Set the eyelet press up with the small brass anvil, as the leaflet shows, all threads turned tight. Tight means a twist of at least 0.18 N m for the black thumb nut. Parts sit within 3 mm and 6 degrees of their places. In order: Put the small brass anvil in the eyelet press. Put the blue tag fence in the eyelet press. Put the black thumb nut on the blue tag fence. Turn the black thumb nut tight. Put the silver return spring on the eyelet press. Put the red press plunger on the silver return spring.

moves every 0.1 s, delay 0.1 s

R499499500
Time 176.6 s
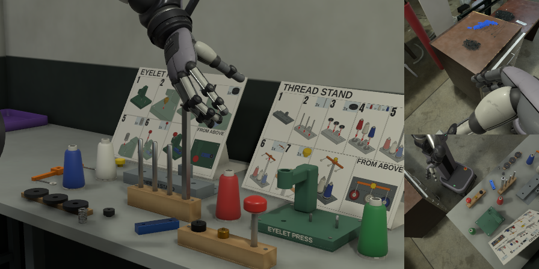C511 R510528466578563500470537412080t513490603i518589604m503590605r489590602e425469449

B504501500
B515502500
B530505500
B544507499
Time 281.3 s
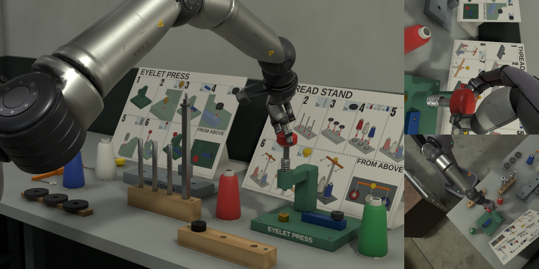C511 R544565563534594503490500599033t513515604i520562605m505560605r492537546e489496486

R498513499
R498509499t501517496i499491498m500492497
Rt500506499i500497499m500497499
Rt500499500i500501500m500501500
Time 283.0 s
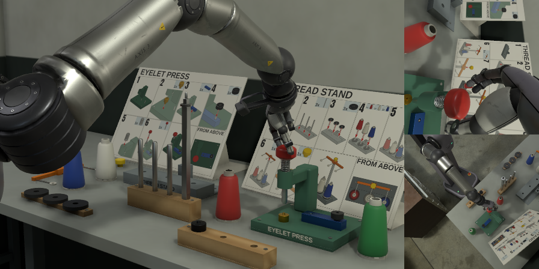C511 R544567563534594503490500599057t513504605i520574605m505574605r492534555e489496487

R475466471
R472472466
R474477468
R480483476
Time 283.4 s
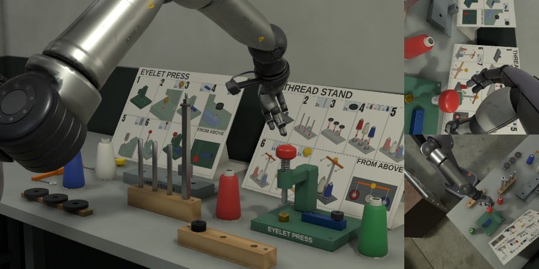C511 R538557556534594504490500599057t513504605i520574605m505574605r492534555e484485479

R487487485
R492492492
hold
hold
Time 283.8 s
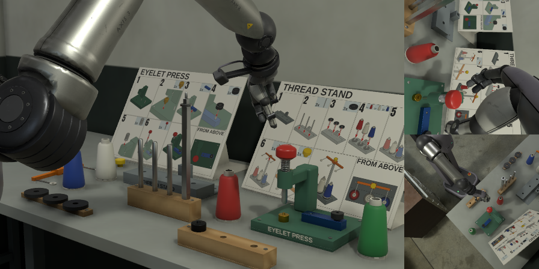C511 R533552550534594504490500599057t513504605i520574605m505574605r492534555e481479473

hold
hold
hold
hold
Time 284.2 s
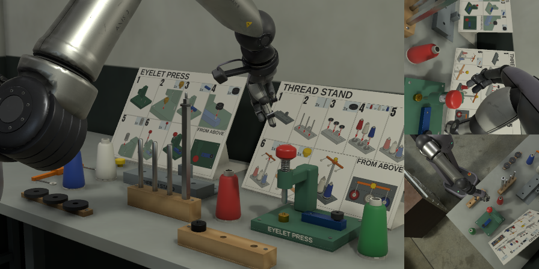C511 R533552550534594503490500599057t513504605i520574605m505574605r492534555e480479473

hold
hold
hold
hold
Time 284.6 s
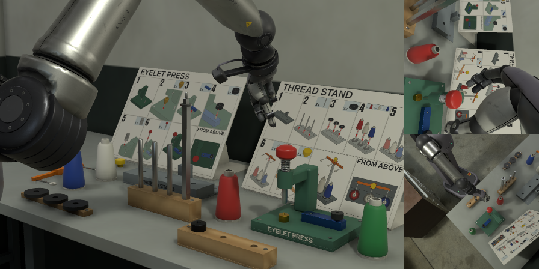C511 R533552550534594503490500599057t513504605i520574605m505574605r492534555e480479473

done
